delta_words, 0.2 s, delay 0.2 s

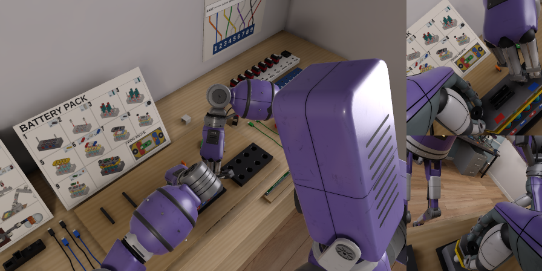R 54 767 577, -1 100 -1, -15 -1 -99, 22, tips 15 28 124, 24 66 125, 6 66 125, -10 40 66. L -35 767 487, 1 100 0, 56 0 -83, 22, tips 15 -28 125, 24 -65 126, 6 -64 126, -10 -40 66. Base. Camera 889, 2 73 68, 100 -3 0

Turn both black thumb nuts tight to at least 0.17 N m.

R left 1 away 1 ccw 20 close 19t501512497i499493498m500494498r500500499 L right 1 away 1 ccw 21 close 19t501488497i499510498m500507498r500500499
